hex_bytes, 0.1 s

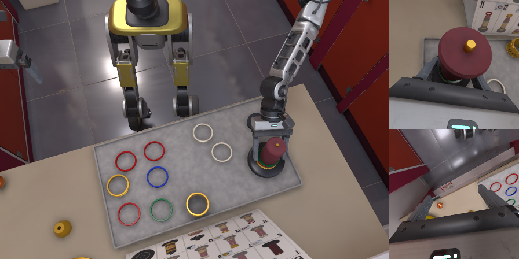R -452 647 417, 0 100 0, 100 0 4, 110. L 238 858 283, 4 71 -71, -100 0 -6, 75. Base. Camera 1738, 1 92 39, 100 -1 0

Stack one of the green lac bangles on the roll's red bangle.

800800800800800800000800800800800800800496800800800
